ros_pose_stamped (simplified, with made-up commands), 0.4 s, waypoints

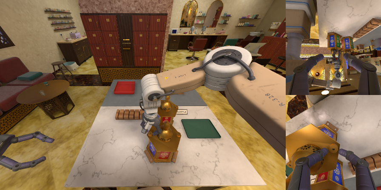R 373 -96 214, -1 -5 -100, 58 81 -4, 26, tips 0 -22 146, 0 21 146. L 304 328 320, 9 -82 -57, 99 11 0, 49, tips 0 33 146, 0 -32 147. Base. Camera 101 -10 702, 77 -12 -63, -15 -99 0
right_pose: {position: {x: 0.3733, y: -0.0957, z: 0.2135}, orientation: {x: 0.305, y: 0.952, z: -0.024, w: 0.003}}
right_gripper: {position: 0.0262}
right_thumb: {thumb_x: 0.0000, thumb_y: -0.0221, thumb_z: 0.1460}
right_index: {index_x: 0.0000, index_y: 0.0206, index_z: 0.1461}
left_pose: {position: {x: 0.3035, y: 0.3278, z: 0.3198}, orientation: {x: 0.590, y: 0.661, z: -0.309, w: 0.346}}
left_gripper: {position: 0.0487}
left_thumb: {thumb_x: 0.0000, thumb_y: 0.0330, thumb_z: 0.1461}
left_index: {index_x: 0.0000, index_y: -0.0323, index_z: 0.1468}
base: {forward: 0.0000, left: 0.0000, turn_left: 0.000}

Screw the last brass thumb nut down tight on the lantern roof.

right_pose: {position: {x: 0.3733, y: -0.0949, z: 0.2135}, orientation: {x: -0.151, y: 0.988, z: -0.026, w: -0.020}}
right_gripper: {position: 0.0288}
right_thumb: {thumb_x: 0.0000, thumb_y: -0.0236, thumb_z: 0.1460}
right_index: {index_x: 0.0000, index_y: 0.0216, index_z: 0.1460}
left_pose: {position: {x: 0.3036, y: 0.3277, z: 0.3198}, orientation: {x: 0.591, y: 0.661, z: -0.309, w: 0.345}}
left_gripper: {position: 0.0495}
left_thumb: {thumb_x: 0.0000, thumb_y: 0.0334, thumb_z: 0.1456}
left_index: {index_x: 0.0000, index_y: -0.0334, index_z: 0.1464}
base: {forward: 0.0000, left: 0.0001, turn_left: 0.000}
